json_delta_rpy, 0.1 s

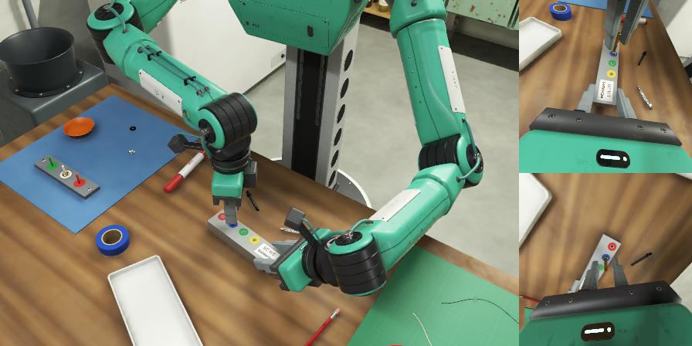R 610 142 60, 0 0 -100, -91 -42 0, 25. L 640 238 22, -18 -77 -61, -97 23 0, 40. Camera 1120 484 734, -63 -35 -69, -49 87 0

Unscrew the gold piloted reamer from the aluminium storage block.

{"right": {"rotation": {"roll": -0.1, "pitch": 0.0, "yaw": -11.7}}, "left": {"grip": 0.27}}
